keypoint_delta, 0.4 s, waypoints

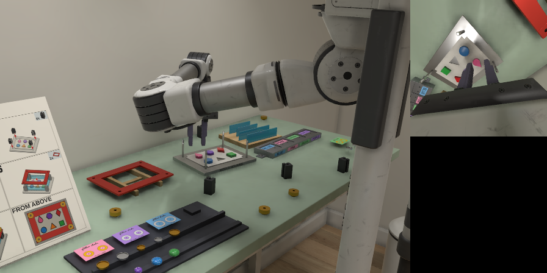R -12 428 1236, 0 100 1, -99 0 -12, 26. Base. Camera 499, 1 32 95, 100 -3 0

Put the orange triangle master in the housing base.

R462492420521501487479501510 B500500500
